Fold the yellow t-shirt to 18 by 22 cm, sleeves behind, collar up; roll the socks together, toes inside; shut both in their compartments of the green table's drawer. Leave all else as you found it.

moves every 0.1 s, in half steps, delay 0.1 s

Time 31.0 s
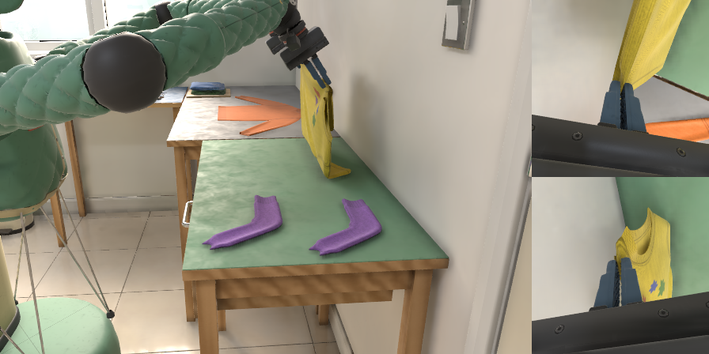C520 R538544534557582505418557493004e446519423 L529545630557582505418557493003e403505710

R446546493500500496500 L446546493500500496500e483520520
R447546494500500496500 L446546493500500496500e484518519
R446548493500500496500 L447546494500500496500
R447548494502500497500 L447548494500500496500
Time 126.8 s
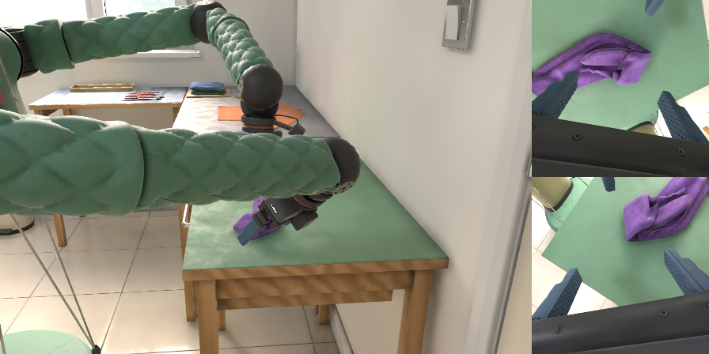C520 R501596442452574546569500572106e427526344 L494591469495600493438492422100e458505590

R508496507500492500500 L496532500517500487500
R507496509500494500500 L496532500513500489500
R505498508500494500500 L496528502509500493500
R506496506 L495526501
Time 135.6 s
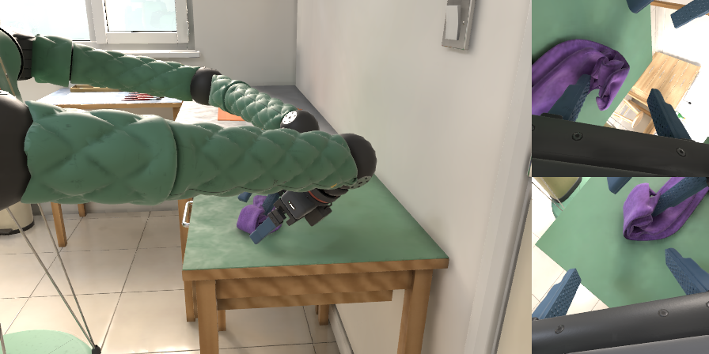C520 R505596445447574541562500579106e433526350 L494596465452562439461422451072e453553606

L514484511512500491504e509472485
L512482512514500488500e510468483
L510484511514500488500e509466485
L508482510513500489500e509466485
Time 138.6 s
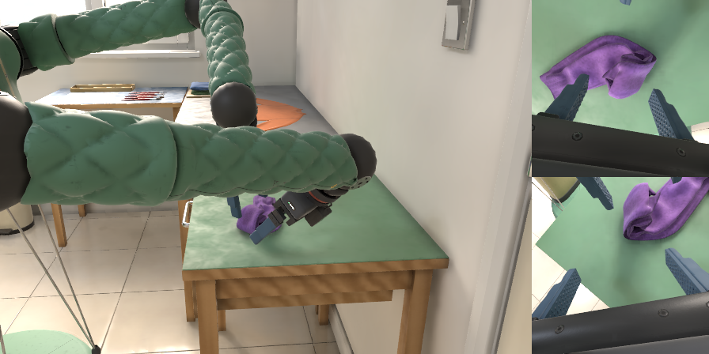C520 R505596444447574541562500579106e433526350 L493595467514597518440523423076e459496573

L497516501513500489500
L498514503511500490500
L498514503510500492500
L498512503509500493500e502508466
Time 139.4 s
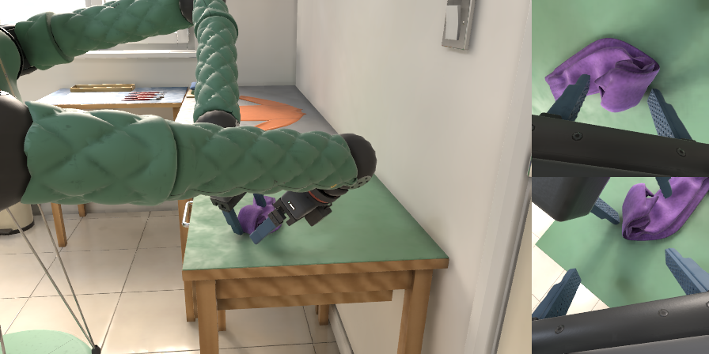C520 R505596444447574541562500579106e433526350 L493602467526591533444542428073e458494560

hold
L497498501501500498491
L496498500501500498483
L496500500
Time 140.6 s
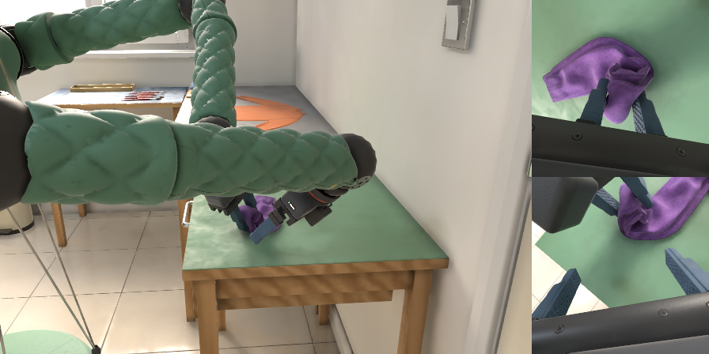C520 R505596445447574541562500579106e433526350 L493603466528590535445544429023e458494558

L497498501500500500490
L497498501501500498490
L496498500501500498494
L496498500500500500494
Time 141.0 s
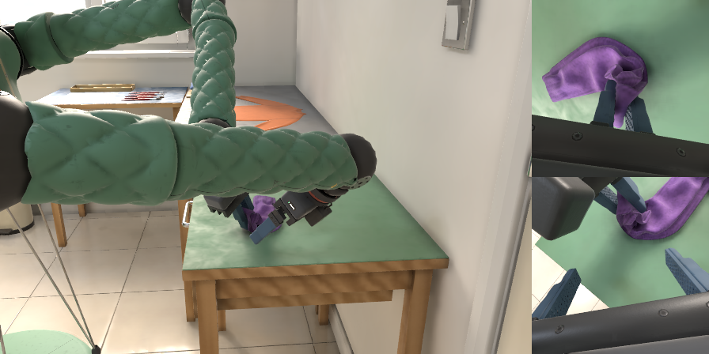C520 R505596445447574541562500579106e433526350 L492604465528589536445545430008e458494556

hold
hold
L499496502
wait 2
R500496504 L498496503494500503500
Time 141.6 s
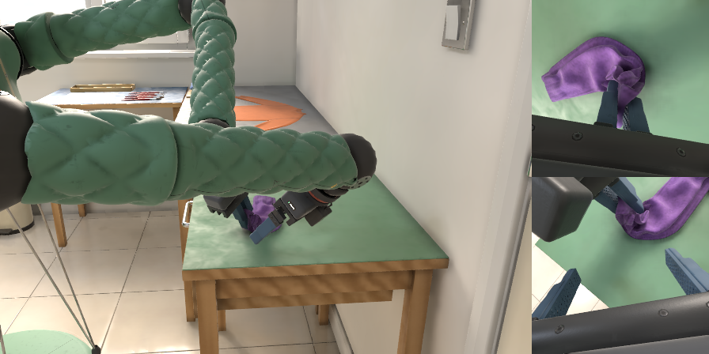C520 R505596445447574541562500579106e433526350 L492604465528589536445545430008e458494557

R502496508500498500500 L500496504488500509500
R503496511500496500500 L501496505483498513500
R505498512500496500500 L500496504478498517500
R505498512500496500500 L500496504474496520500e508542553
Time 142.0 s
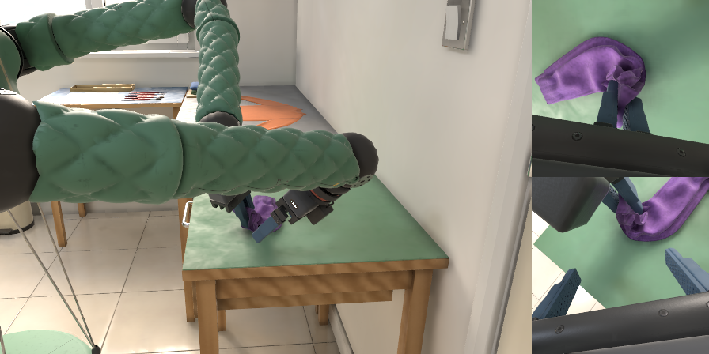C520 R506596446447574540560500580106e434526351 L493603466521594527442534426008e459496562

R505496515500496500500 L500496504472496520500
R507494516500496500500 L501496503472498520500
R507496516500494500500 L500496504472498520500
R509498517500494500500 L500496504469498521500
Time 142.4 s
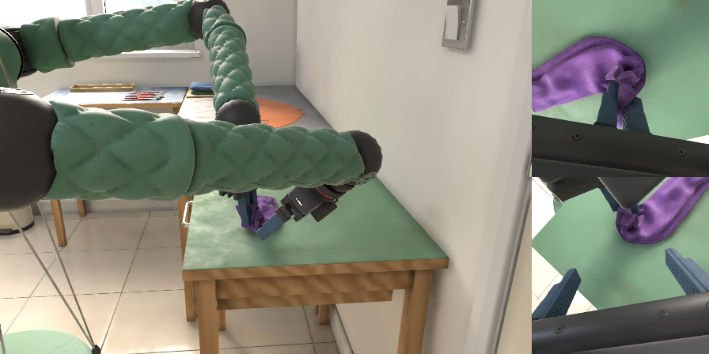C520 R507596448445574539558500581106e436526354 L493603466507599509441511420008e460503575

R509498517498494499500 L501494505469498521500
R509496519498494499500 L501494505469496521500e499564553
R509496519500494500500 L500494504468494523500
R508496518500494500500 L501494505466494522500
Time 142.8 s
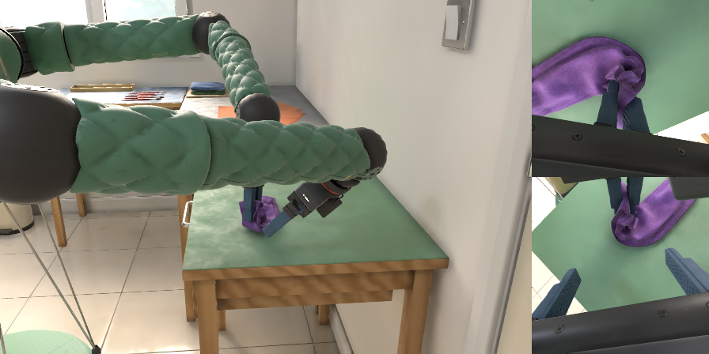C520 R510596453443574536554500584106e441527359 L494602467489598485444481420008e459516592

R509496517500494500500 L503494506466492522500
R509496519500494500500e528502535 L501492505466492522500
R509496519500494500500 L500494504466492522500
R509496519501494498500 L500496507467492520500e486580536
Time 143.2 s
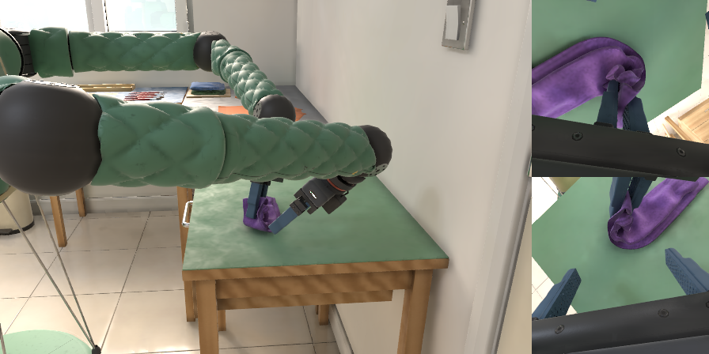C520 R512596456442574533550500587106e444526364 L494602468476589462453455424008e457531604

R509496519501494498500 L502496508468492518500
R509498517498494499500 L501496505469492517500
R507498516498494499500 L501500505469492517500
R507496516500496500500 L501496505470494515500
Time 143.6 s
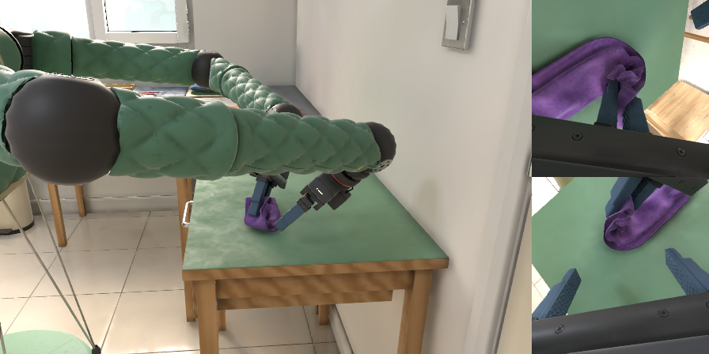C520 R515596459441574531546500589106e448526368 L495602469468575442464434434008e453545612

R506496513500496500500 L500496507470494515500
R506496513500496500500 L499498506473494514500e480570514
R505496512500496500500 L500498507474494512500
R503496511500496500500 L501498503478496510500
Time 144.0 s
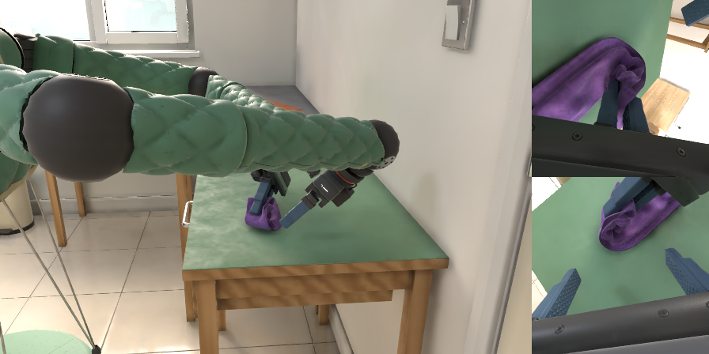C520 R516596462440574529544500590106e450526371 L496601470465559428474419447008e448558617

R502496508 L500498504483496509500
R501498505 L498496503490498506500
R499498502
hold
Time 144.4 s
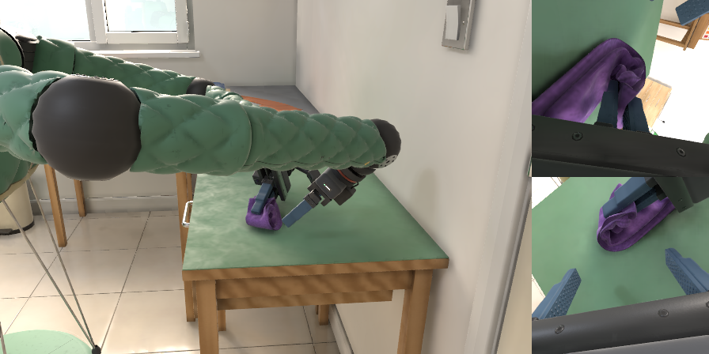C520 R517596463439574529543500590106e450527372 L496602471463552423478414453008e446563619

L497498501
hold
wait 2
L497492498500500500513
L496486495501500498534
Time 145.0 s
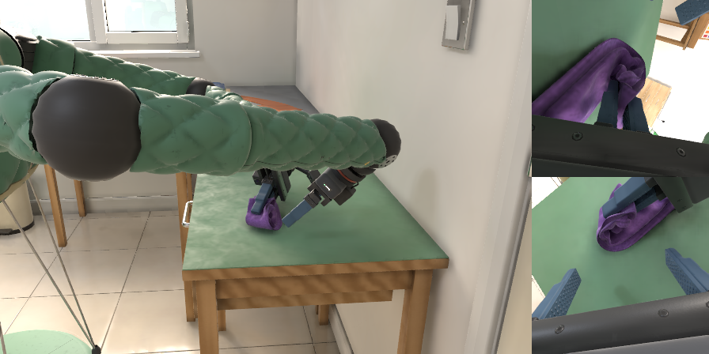C520 R517596463439574529543500590106e451527372 L496601471463552423478414453008e446564619

L493482491504500498500
L493480491504500498535
L496484495505500499500
L497492501506500497505
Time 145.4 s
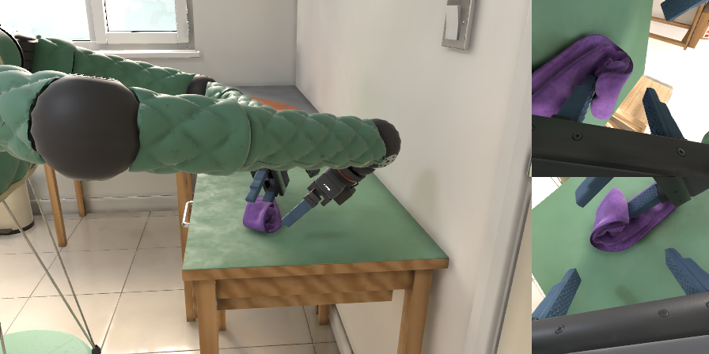C520 R517596463439574529543500590106e450527372 L495598469464554424477416451061e447560618

L501490503506500497500
L505490508506498497504
L507488511509500496500e511474490
L510490515510500494503
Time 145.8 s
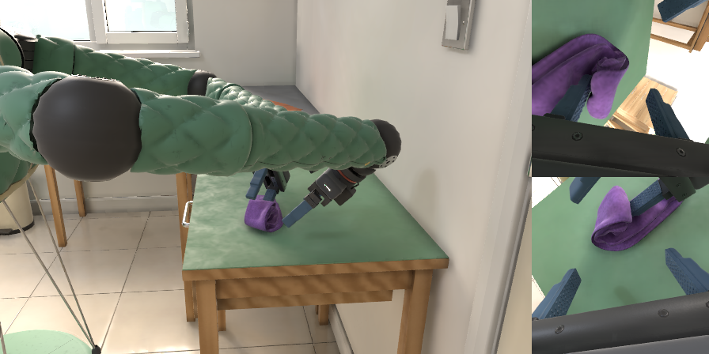C520 R517596463439574529543500590106e451527373 L496597469465558426476418448069e448558618

L510490515510500494500
L511490516510500494500
L510488515512500495500
L509486517513500494503
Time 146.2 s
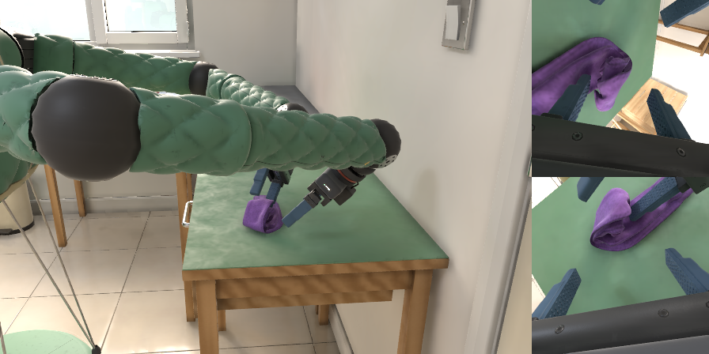C520 R517596463439574529543500590106e450527372 L498595472467564431472423442072e449551618

L507484516517500491500
L505482515517500491500
L505484512516500493500
L503488511513500494500
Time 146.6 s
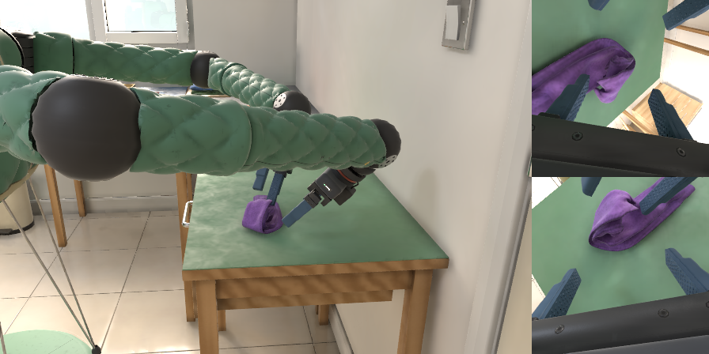C520 R517596463439574529543500590106e450526372 L500593475471573438469432434075e451543618

L500492507
L500494504
hold
hold
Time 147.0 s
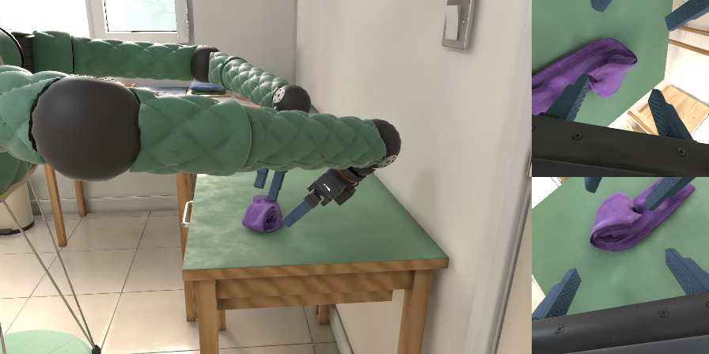C520 R517596463439574529543500590106e451527372 L501592476473576442467436431075e452538617

hold
hold
hold
hold
L494496499508498495506
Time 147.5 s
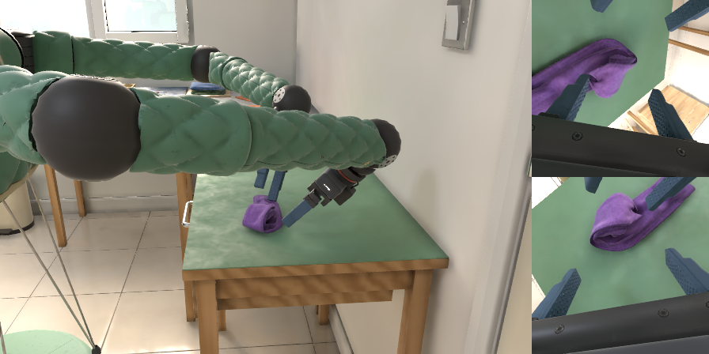C520 R517596463439574529543500590106e450527372 L501592476473576442467435431075e452538617

L491494495516498493511e513466475
L488492488524498491500e518444462
L488492486530496488505e520438451
L487492487531494486500e518438446
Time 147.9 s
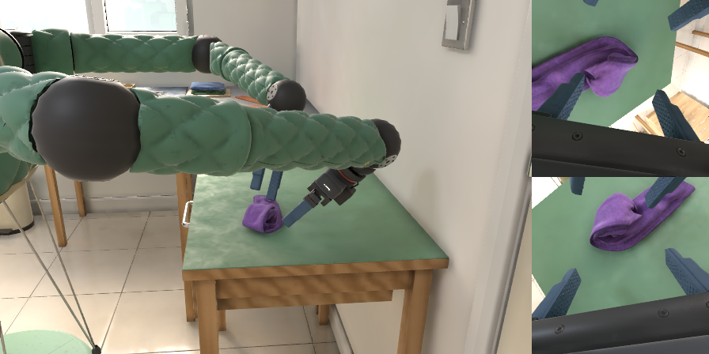C520 R517596463439574529543500590106e450527372 L499591474479586454465449421091e454527612

Re510506518 L487490487532494484504
L488494488534496485500e517436431
L489486487534496485505e516444430
L486498489530496488500e513460431
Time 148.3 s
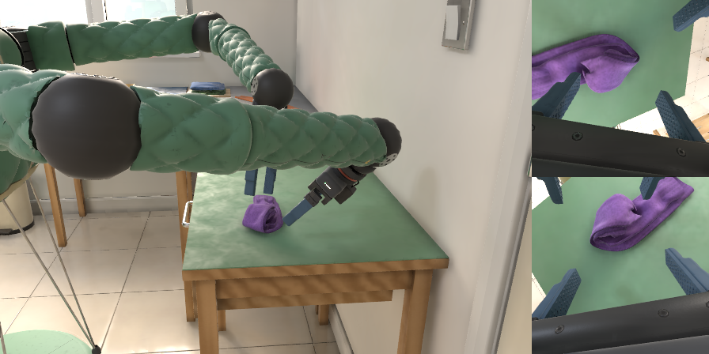C520 R517596463439574529543500590106e451526373 L497590471490596475464473411100e457511600

L492494490526498488500e510462436
L493502491522500490500
L492510493521500492503
R498496503 L492518493520500493500
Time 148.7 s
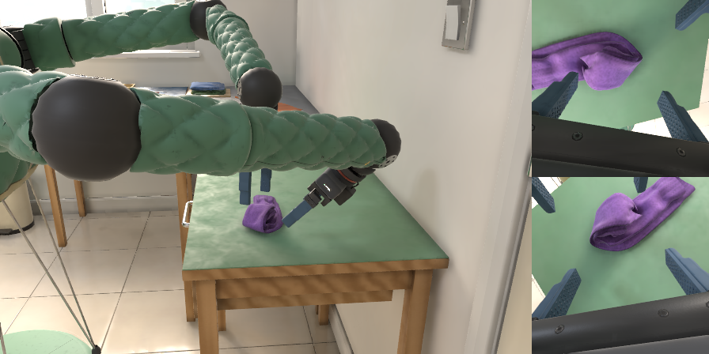C520 R517596463439574529543500590106e451526373 L496591469496599490464489407103e458504592

L495524492517500494500
L497528494513500494500
L497528498510500494500
L496526500
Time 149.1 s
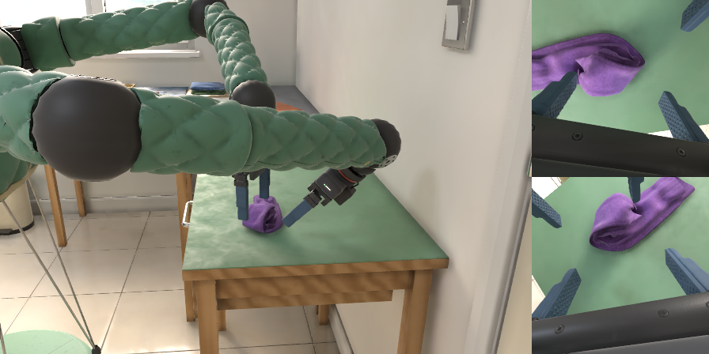C520 R517596463439574529543500590106e451526373 L495597467501600502464502407103e459502583

L497522501503500499500e506520478
L497522501503500499500
L497520501
L496518500
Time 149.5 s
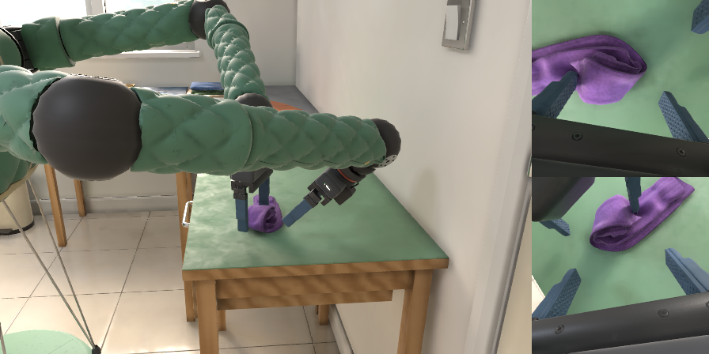C520 R517596463439574529543500590106e451526373 L495602467501600505464505407103e460503579

L497514501
hold
hold
L499496502
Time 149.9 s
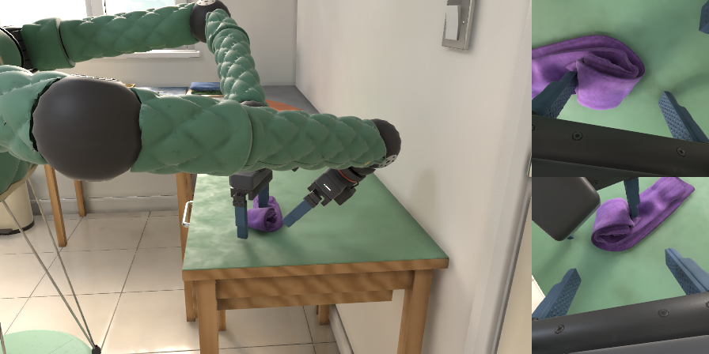C520 R517596463439574529543500590106e451526373 L495605467501600505464505407103e460505579

hold
L499498502500500500495
L497496498
L496496495501500498488
L494496494
L494496494501500498493
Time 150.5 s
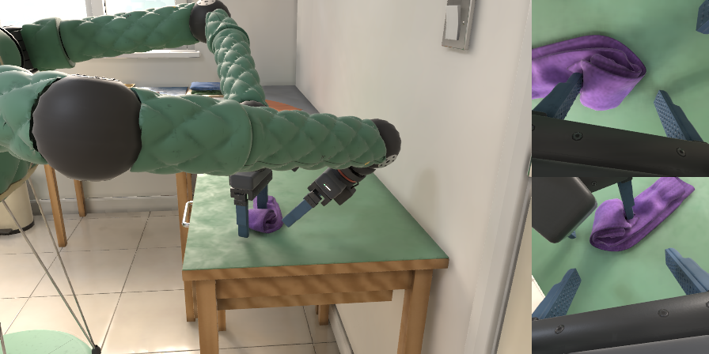C520 R517596463439574529543500590106e451526373 L495605466502600505464506407091e460505577

L495496492
L495496492500500500494
L495498492
L494498494500500500493
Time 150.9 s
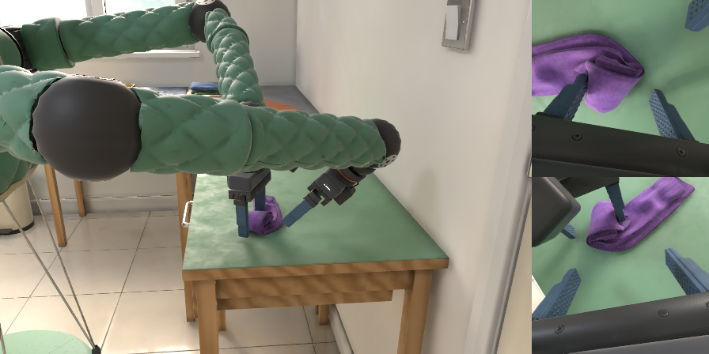C520 R517596463439574529543500590106e451526373 L494605465502600506464506407078e460505576

L494496494
L495496492501500498493
L495496492
L495496492
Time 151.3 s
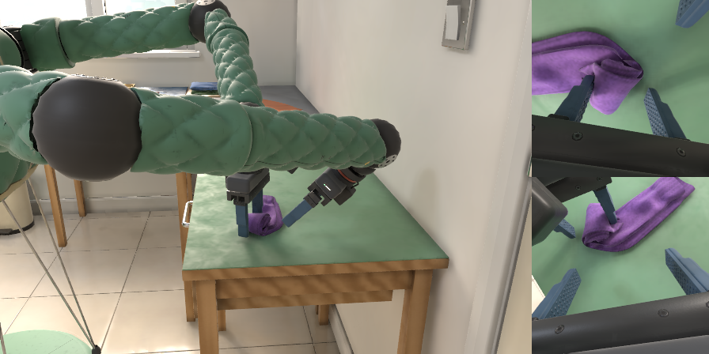C520 R517596463439574529543500590106e451526373 L493605463502600506464506407064e460505575

hold
hold
hold
hold
hold
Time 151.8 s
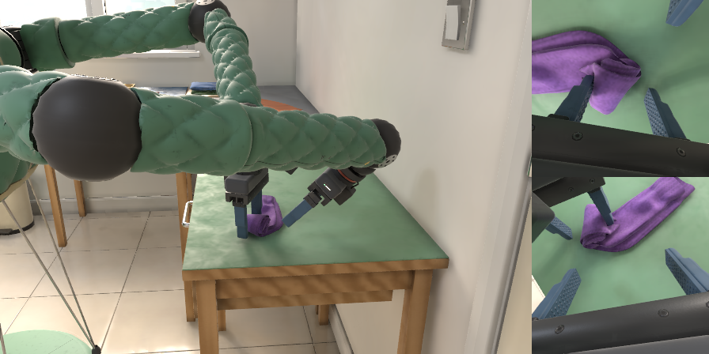C520 R517596463439574529543500590106e451526373 L493605462503600506464507407064e460505573

L496498502502504501494
L496498502503508499487
L497498505504510498500e501504487
L496496507504512498493
L496496507504512498500
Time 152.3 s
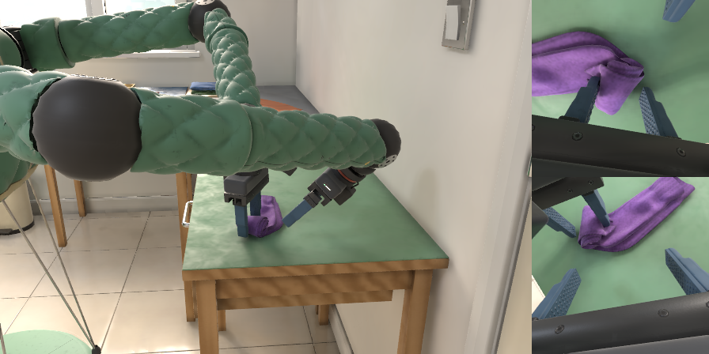C520 R517596463439574529543500590106e451526373 L493605463504600508459509409044e460504572

L497498505506512497492
L499498506509512496500
L499496506511512493493
L499496509513512489500
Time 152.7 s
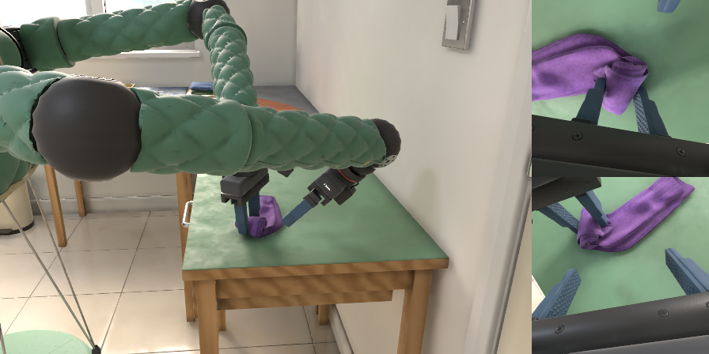C520 R517596463439574529543500590106e451526373 L493605464507599513451515414029e460502570

L500496512516512489492
L500496512519512488500
L502496508519512488492
L502496508516510489500e498490457
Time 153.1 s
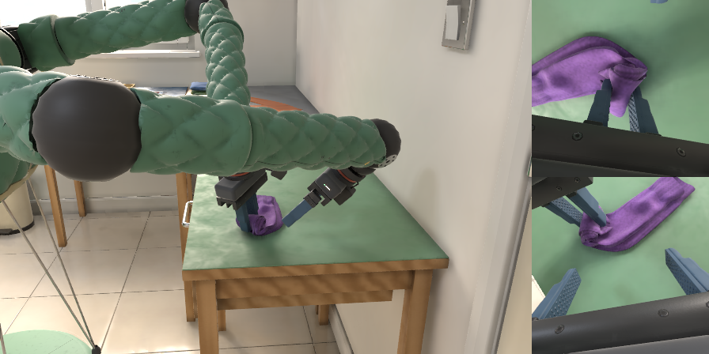C520 R517596463439574529543500590106e451526373 L493605465515596522446527420021e459498566

L502496508512508491500
L500496504508504495500
L498498503
hold
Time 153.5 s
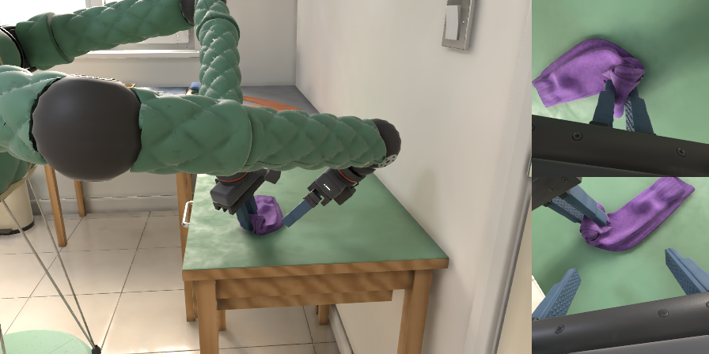C520 R517596463439574529543500590106e451526373 L494605466522593530444537426014e458494560

hold
hold
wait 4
L499496502492500505500
L499496502487500511500
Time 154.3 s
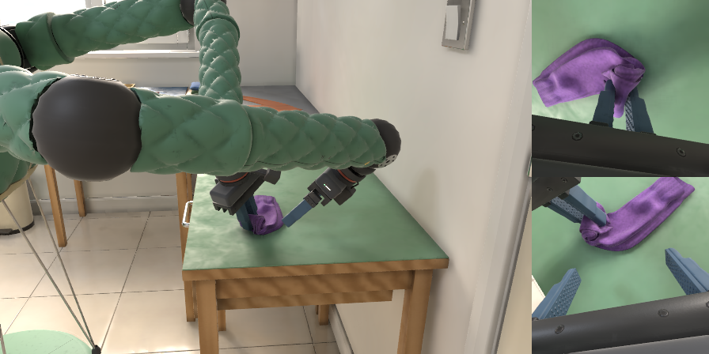C520 R517596463439574529543500590106e451526373 L494605466522593529444537426014e458495561

L500496504480500514500
L498496503476498516500
L498496503472498520500
L499496502471500522500
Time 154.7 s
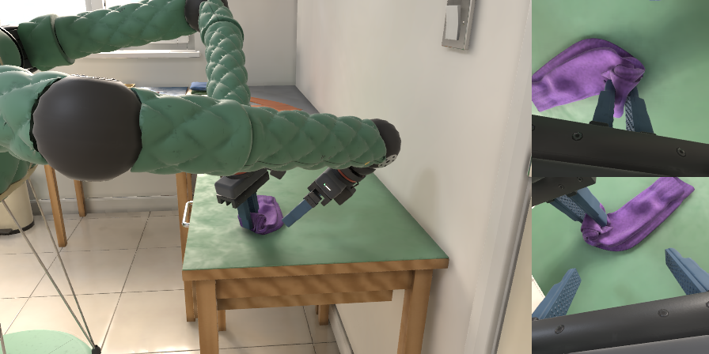C520 R517596463439574529543500590106e451526373 L494604466512598516442519421014e460501573

L499496502471498522500e504560560
L499494502469498521500
L497494501469498521500
L498496503469498521500
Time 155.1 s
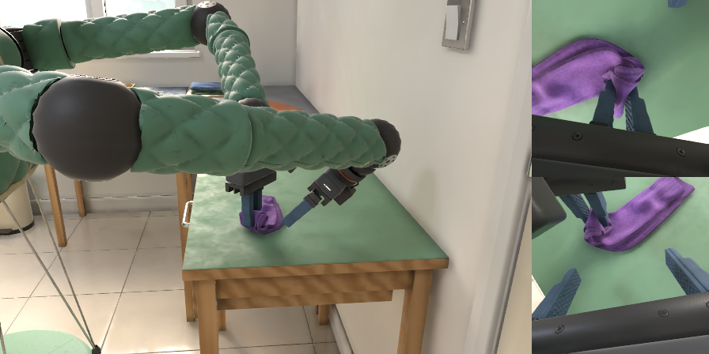C520 R517596463439574529543500590106e451526373 L494604466498600497441496419014e460508583

L498494503469498521500
L500492504468498523500e498576547
L498492503468496523500e493576543
L501494503465496524500e490584541
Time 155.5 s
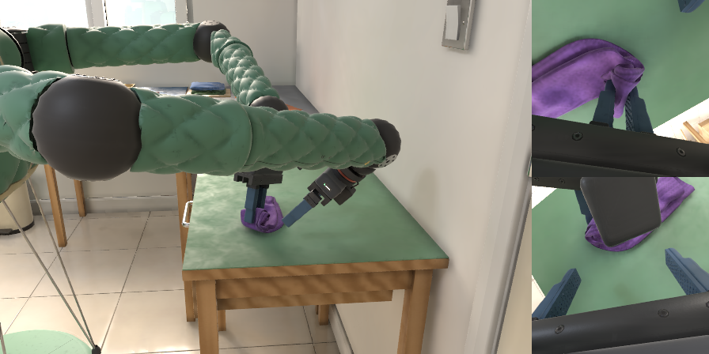C520 R517596463439574529543500590106e451526373 L494603467483595475445470422014e459521596

L499496502465496524500
L501492503466496522500
L497496505467494520500
L500496504467494520500
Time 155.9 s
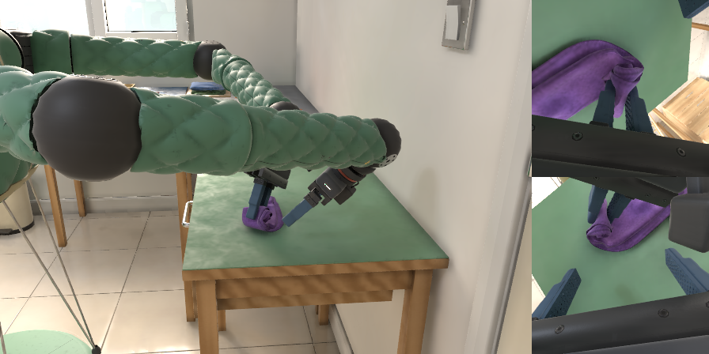C520 R517596463439574529543500590106e451526373 L494602467469583453454444431014e456536605

L501496505466494522500
L501498503466496522500
L500496504468496518500e479580508
L498496503475496515500
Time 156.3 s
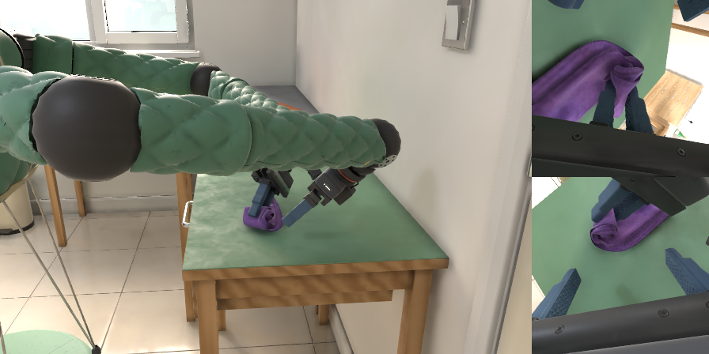C520 R517596463439574529543500590106e451527372 L495602468460564435467423445014e451553612

L497496501486498508500
hold
hold
hold
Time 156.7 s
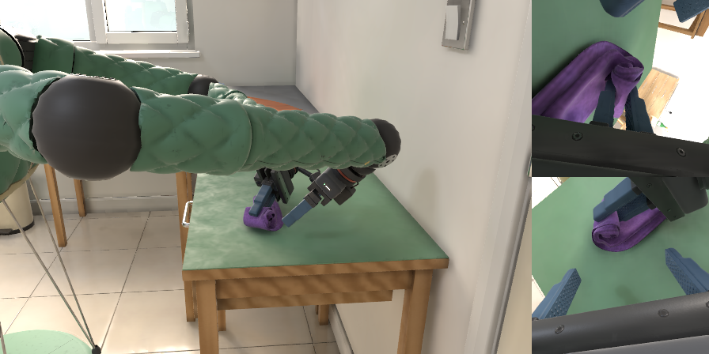C520 R517596463439574529543500590106e451526372 L495602468457553427473415454014e449560614

hold
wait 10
L496492500500500500515
L495488497501500498531
L492482493
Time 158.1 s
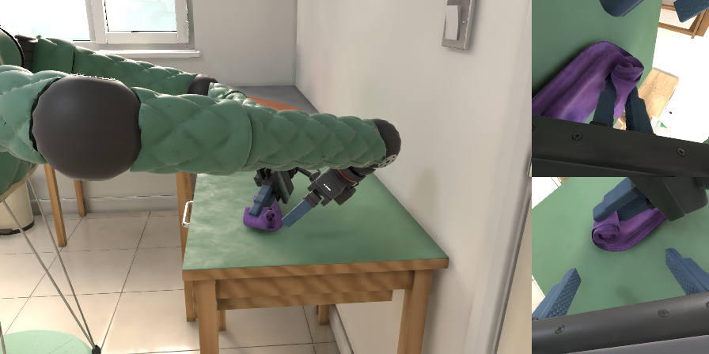C520 R517596463439574529543500590106e451526373 L495601468457554427473416454015e449560613

L493480491504500498534
L496488495506498497500
L498496499508498498505
L501492503506500497500
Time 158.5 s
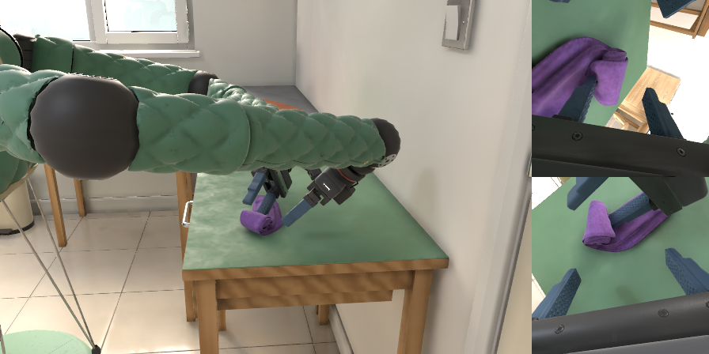C520 R517596463439574529543500590106e451526373 L494598466458556428472417452059e450557613

L503492506506500497504
L507490511508500495500
L509492512508500495503
L510490515508500495500
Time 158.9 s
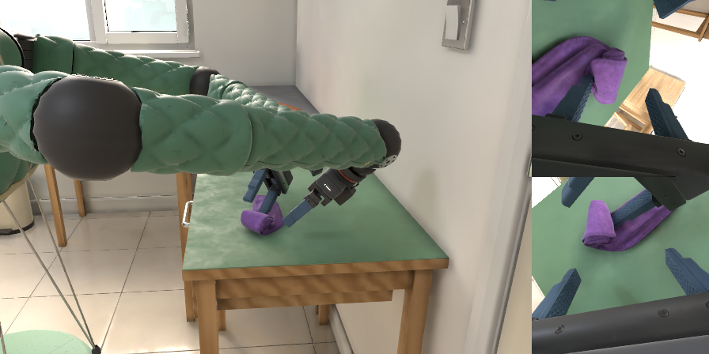C520 R517596463439574529543500590106e451526373 L495597467460560431470420448070e451552613

L510490515509500493500
L510488515511500493500
L508486514513500494500
L506486513514500492500e511464486
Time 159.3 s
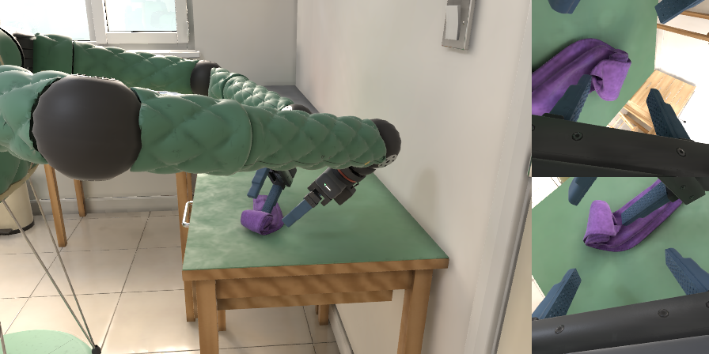C520 R517596463439574529543500590106e451526373 L498595470462566435467425443070e452547613

L506486513515500490503
L505486512515500490500
L503488511514500492500
hold
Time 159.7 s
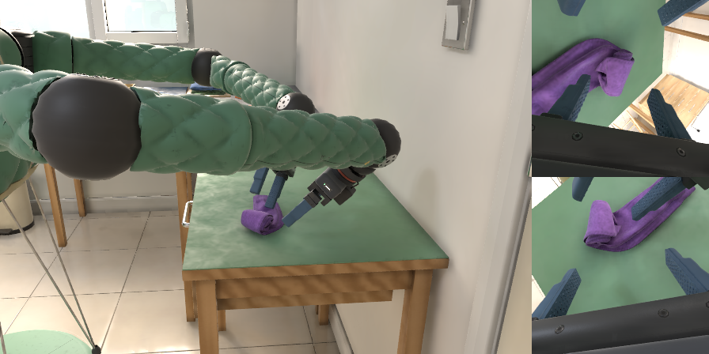C520 R517596463439574529543500590106e451526373 L499593472466574442463433436073e453539613

hold
hold
hold
hold
R501496498 L496494500504496505490
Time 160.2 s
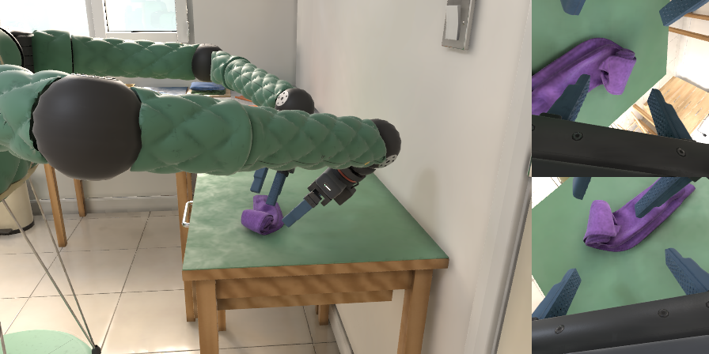C520 R517596463439574529543500590106e451526373 L500593473467577444462436434073e454537612

R505496496 L494492499509490512481
R508496495 L493490496513486517500
R510498494 L493490496516484521490
R510498494 L491490495518482525500
